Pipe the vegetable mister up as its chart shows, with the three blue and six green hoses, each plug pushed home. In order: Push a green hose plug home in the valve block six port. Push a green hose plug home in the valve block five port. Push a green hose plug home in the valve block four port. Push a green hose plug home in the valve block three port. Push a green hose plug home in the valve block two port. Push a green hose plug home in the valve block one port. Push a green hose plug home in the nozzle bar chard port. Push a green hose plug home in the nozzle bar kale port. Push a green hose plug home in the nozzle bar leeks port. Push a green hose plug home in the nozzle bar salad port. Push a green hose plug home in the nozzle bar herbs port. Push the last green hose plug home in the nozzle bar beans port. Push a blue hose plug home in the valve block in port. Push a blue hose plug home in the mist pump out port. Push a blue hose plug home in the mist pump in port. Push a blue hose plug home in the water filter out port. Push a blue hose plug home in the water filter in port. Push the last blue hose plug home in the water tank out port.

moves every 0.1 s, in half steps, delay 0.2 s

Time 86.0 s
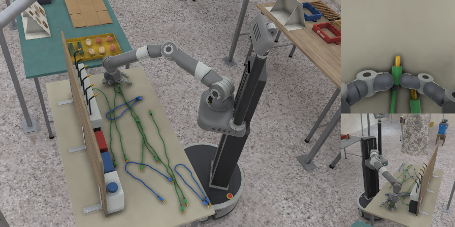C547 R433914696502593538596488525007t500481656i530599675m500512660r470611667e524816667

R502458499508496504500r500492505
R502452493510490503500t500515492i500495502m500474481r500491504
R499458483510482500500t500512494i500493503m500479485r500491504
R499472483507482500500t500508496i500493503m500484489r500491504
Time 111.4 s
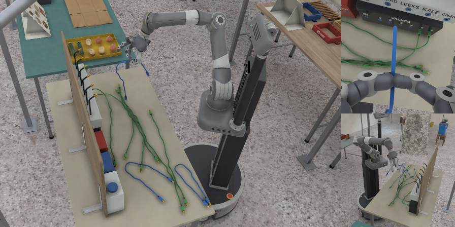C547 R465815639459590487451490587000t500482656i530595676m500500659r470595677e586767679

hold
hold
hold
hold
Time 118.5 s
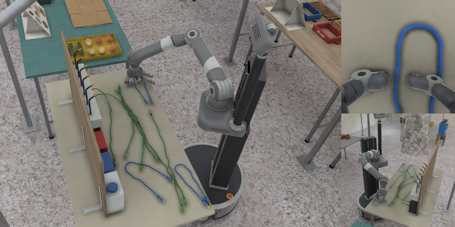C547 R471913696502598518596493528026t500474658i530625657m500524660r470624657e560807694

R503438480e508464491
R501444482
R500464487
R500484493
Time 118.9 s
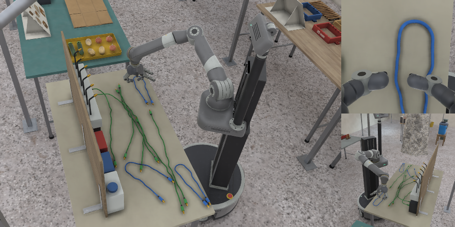C547 R471902693501598519596493528026t500474658i530625657m500523660r470625657e562801692

hold
hold
hold
R494492495502498499500
R485480487504494499500
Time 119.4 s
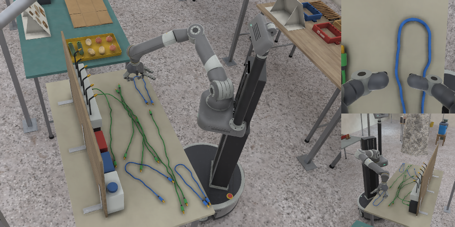C547 R471899691502598518596493528026t500474658i530625657m500523660r470625657e562798691

R472470473508488497500
R461466462510484497500
R448470452513480497500e449490466
R443482445515476496500e439502463
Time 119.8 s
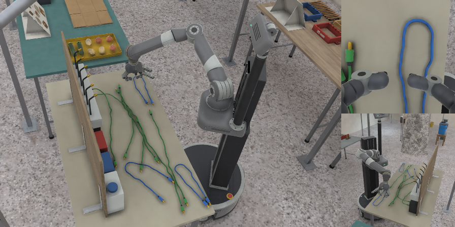C547 R468895688502598521594491532026t500474658i530625657m500523660r470625657e559796689

R441500442515476496500e434510460
R442514444516476498500e437516460
R447528447514476499500e442524464
R454538457513480500500e450530470
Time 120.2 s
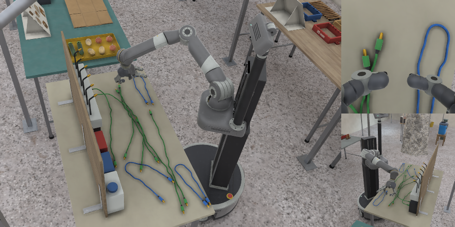C547 R456891677500595532587484546026t500474658i530625657m500523660r470625657e546795680

R470536470508486501500
R481524482506492501500
R492512493
hold
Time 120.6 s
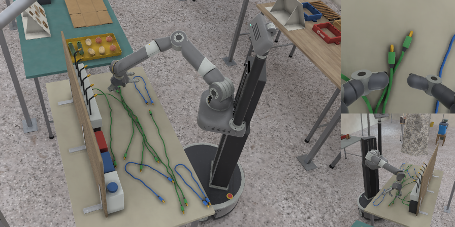C547 R446898668496592540579479557026t500474658i530625657m500523660r470625657e535801674

R501500502
hold
R498502501
R496516511498498504500
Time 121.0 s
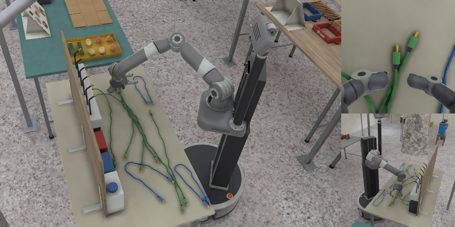C547 R445899667495591541579478558026t500474658i530625657m500523660r470625657e534802673

R493532520495498506500
R492542529493500508500
R490544530494500509500e513536527
R493538520e509536521
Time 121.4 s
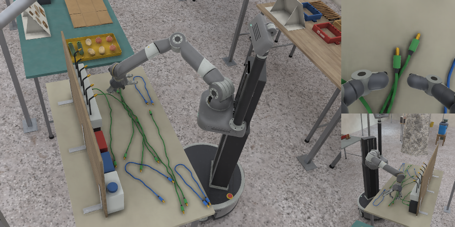C547 R444903669493592539579481559026t500474658i530625657m500523660r470625657e535804675

R494528509e502524509
R489518499498500501500e493514498
R481508489
R477504483
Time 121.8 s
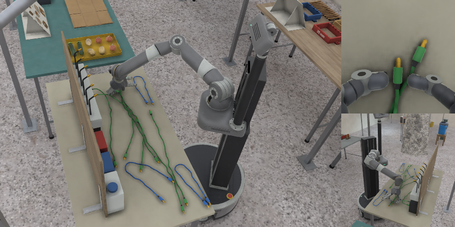C547 R442911674489592537579486559026t500474658i530625657m500523660r470625657e536811679

R477502480
R487492487
R500480493
R508470491
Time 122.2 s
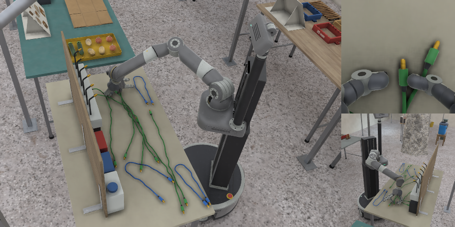C547 R437913671489593536579486559026t500474658i530625657m500523660r470625657e532813675

R513470487t500499501
R508480491
hold
R500500500
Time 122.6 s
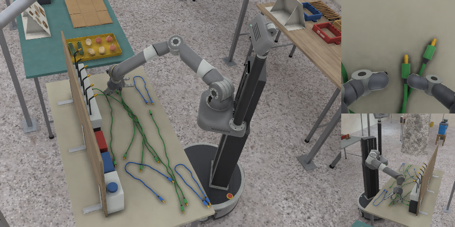C547 R438907669489592536579486559026t500474658i530625657m500523660r470625657e533809675

hold
R503500500
R506506508502498499500
R511512514503498498500e506512511
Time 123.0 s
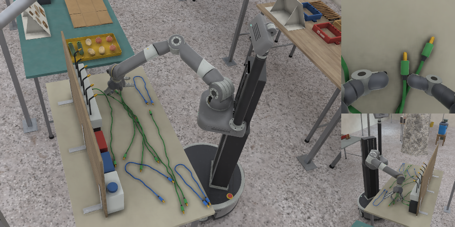C547 R439906668489593536579486559026t500474658i530625657m500523660r470625657e533808675

R513522517503498498500e507516512
R512528516500498497500
R507528512
R502522506
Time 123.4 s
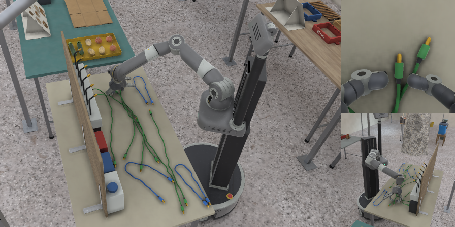C547 R441910671490592538578484560026t500474658i530625657m500523660r470625657e534810677

R501516502
R500512500
hold
R503510500502500499500t500504501m500496501
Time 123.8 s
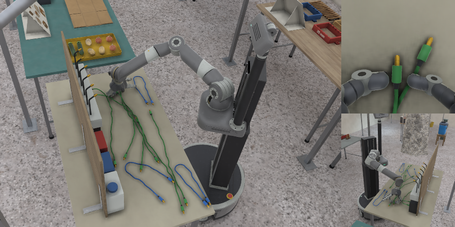C547 R442913672490592537578484560025t500475657i530625657m500523660r470625657e534812677

R503510500
Rm500495500
Rt500502501m500494499
Rt500502501
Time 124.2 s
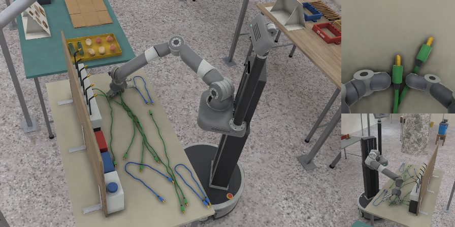C547 R441914672490592537578484560019t500478657i530625657m500521661r470625657e534812677

Rm500495500
Rt500502501m500495500
Rt500503501m500495500
Rt500503501m500498500
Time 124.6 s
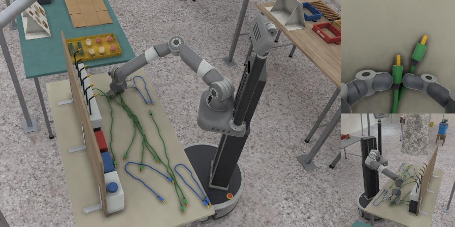C547 R442914672490592538578484560012t500480657i530625657m500516660r470625657e534812677

Rt500499501
Rt500505497i500498502m500488493r500497503
Rt500512493i500494505m500477486r500493506
Rt500517490i500491508m500470480r500493506
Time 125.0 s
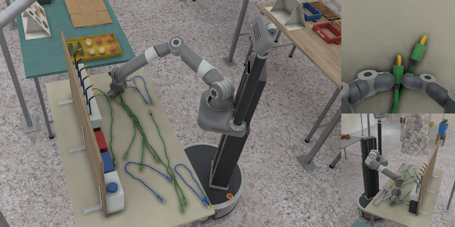C547 R442914672490592538578484560009t500482657i530625657m500515660r470624657e534812677

Ri500492507r500492506
Rt500517490i500492506r500492506
Rt500518489i500492506m500470479r500492506
Ri500494504r500492505
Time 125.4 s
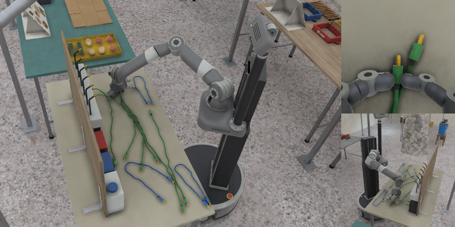C547 R442914672490592538578484560007t500483657i530616664m500513660r470616664e534812677

Rr500492505
Rr500492505
Rr500492505
hold
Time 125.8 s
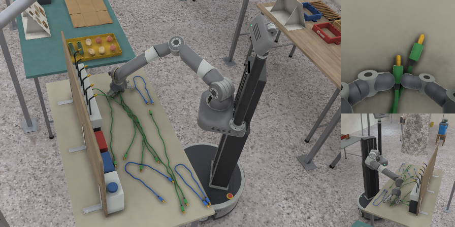C547 R442914672490592538578484560007t500483657i530605672m500514660r470606671e534812677

hold
hold
hold
R500504500
R500492500
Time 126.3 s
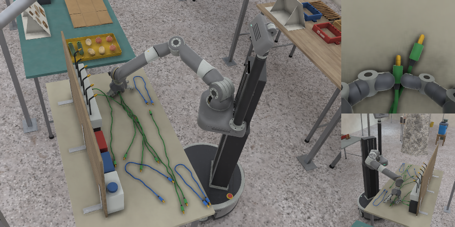C547 R442914672491592538578483560007t500483657i530604673m500514660r470603673e534812677

R499476498502498503500
R500460497505496506500t500518489i500504498m500471479r500497501e514474505
R501454494506492505500t500515492i500502499m500475484r500497501e512472503
R499458488510484503500t500512494i500499500m500480488r500495502e510474500
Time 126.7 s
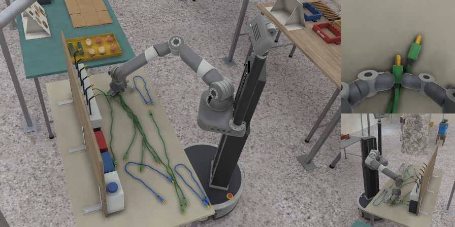C547 R442912672490592539578483561007t500483657i530604673m500513660r470600674e535810677

R497470487510484503500t500509495i500499500m500483491r500494502
R500486493504492502500t500510494m500482489r500496502
Ri500497501m500483490r500497501
Rt500509495i500496502r500499500
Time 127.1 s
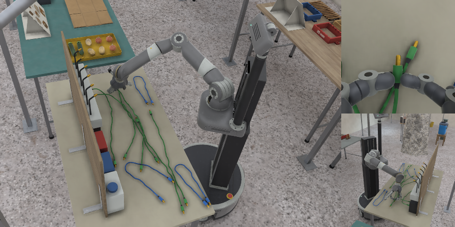C547 R441903670483589543572482567007t500483658i530604673m500513661r470595676e537805677

Ri500495502r500501499
Ri500495502
hold
R500500497500496500500i500496502m500484490
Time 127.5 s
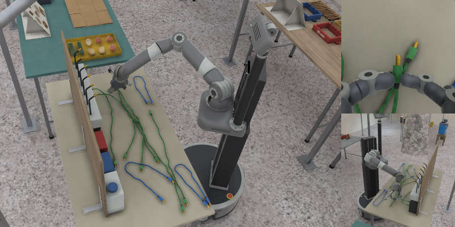C547 R441902670482589543572482567007t500483658i530600674m500513661r470592677e538804677

R499492486504484499500
R497486477506472498500
R497486470506466498500t500511494i500499500m500482489r500501500
R498490471507464500500t500512493m500479487e513498510
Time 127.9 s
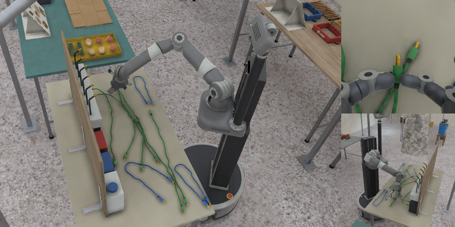C547 R441902669480588543568481571007t500483658i530595676m500513661r470594676e538804678

R497496472507464500500t500514491m500476484e513506513
R497498472507466500500t500516490m500474482e513506513
R498500471508466501500t500518488m500471479e513506513
R498500471507466502500t500520487m500469477e514508515
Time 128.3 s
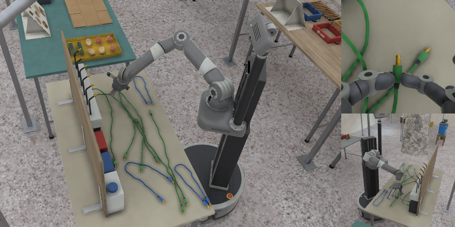C547 R440899663470586541547476585007t500483658i530594676m500513661r470595676e541803680

R497500472507466502500e515510516
R497498472507464502500e515512516
R498500471507464502500
R498500471505466504500
